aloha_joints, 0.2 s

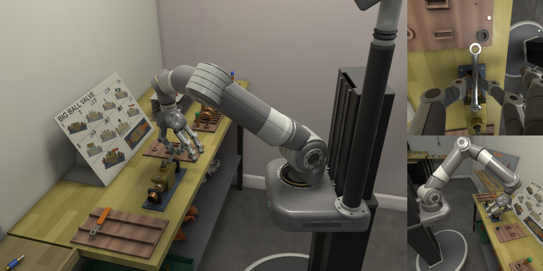R joints -21 47 -71 105 23 84 111, 497 -241 86, -6 7 -100, -93 36 8, 7, tips 0 -17 175, 30 95 176, 0 13 177, -30 94 176. Torso joints 666. Base. Camera 306 1044 932, 5 -85 -52, -100 -3 -4
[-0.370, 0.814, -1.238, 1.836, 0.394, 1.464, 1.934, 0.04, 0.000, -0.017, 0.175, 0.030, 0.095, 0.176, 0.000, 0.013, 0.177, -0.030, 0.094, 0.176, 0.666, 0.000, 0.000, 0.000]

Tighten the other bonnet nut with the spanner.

[-0.385, 0.819, -1.261, 1.855, 0.407, 1.472, 1.982, 0.00, 0.000, -0.005, 0.170, 0.030, 0.095, 0.176, 0.000, -0.003, 0.170, -0.030, 0.094, 0.176, 0.666, 0.000, 0.000, 0.000]
